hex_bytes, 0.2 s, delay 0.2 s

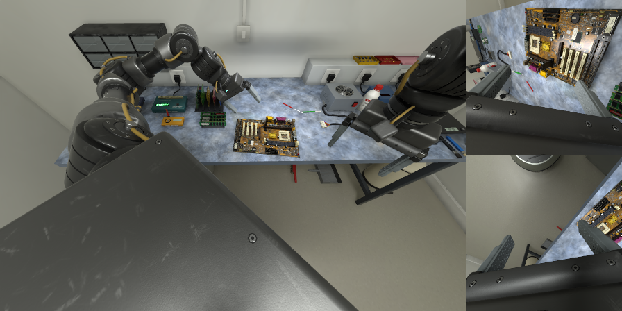R 296 308 207, 0 100 0, -72 0 70, 110. L 49 407 520, 66 75 0, -73 64 23, 110. Camera 1450, 0 83 56, 100 0 0

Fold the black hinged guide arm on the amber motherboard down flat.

8008008008008008000007927918C66DE8387BE669
